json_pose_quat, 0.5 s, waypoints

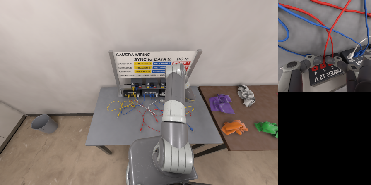R 602 -277 48, 52 24 -82, 11 93 34, 4, tips 0 -16 158, 30 122 159, 0 11 161, -30 126 156. Base. Camera 14 146 989, 61 -9 -79, -14 -99 0
{"arm": {"position": [0.602, -0.277, 0.048], "rotation": [0.261, 0.098, 0.948, 0.153], "gripper": 0.004, "thumb": [0.000, -0.016, 0.158], "index": [0.030, 0.122, 0.159], "middle": [0.000, 0.011, 0.161], "ring": [-0.030, 0.126, 0.156]}, "base": [0.000, 0.000, 0.000]}

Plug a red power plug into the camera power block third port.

{"arm": {"position": [0.631, -0.281, 0.047], "rotation": [0.257, 0.098, 0.949, 0.153], "gripper": 0.000, "thumb": [0.000, -0.007, 0.152], "middle": [0.000, -0.006, 0.150]}}
